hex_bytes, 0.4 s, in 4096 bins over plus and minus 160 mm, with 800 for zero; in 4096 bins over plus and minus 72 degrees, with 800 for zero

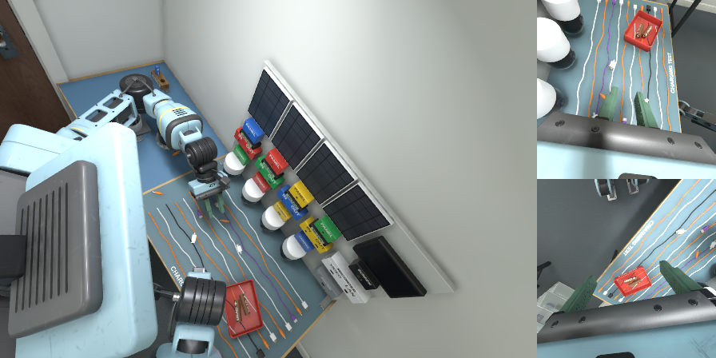R 45 691 14, 0 100 0, -2 0 100, 110. L 90 799 284, 36 74 -57, -85 1 -52, 30. Base. Camera 940, 28 84 45, 95 -32 0

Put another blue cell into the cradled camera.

8008008008008008000004327433DE8997AB752BAB800800800
